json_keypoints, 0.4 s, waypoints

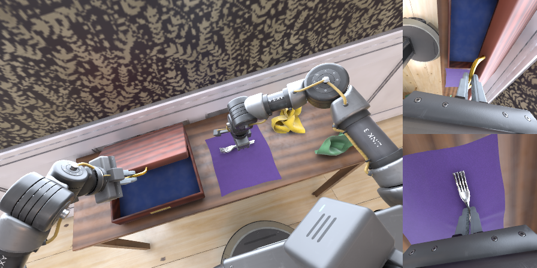R 530 0 27, 8 0 -100, 100 -1 8, 5. L 410 380 289, 27 -34 -90, 96 2 28, 9. Base. Camera 128 145 883, 51 -1 -86, -26 -95 -15
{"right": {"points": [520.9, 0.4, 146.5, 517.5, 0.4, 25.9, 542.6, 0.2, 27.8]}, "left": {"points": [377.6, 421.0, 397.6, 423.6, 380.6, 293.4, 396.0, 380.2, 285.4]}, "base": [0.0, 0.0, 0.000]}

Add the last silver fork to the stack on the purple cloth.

{"right": {"points": [522.8, 1.1, 146.7, 511.2, 0.9, 25.6, 550.7, 0.5, 28.3]}, "left": {"points": [398.3, 421.0, 427.7, 458.2, 380.5, 331.1, 436.3, 380.3, 320.7]}}
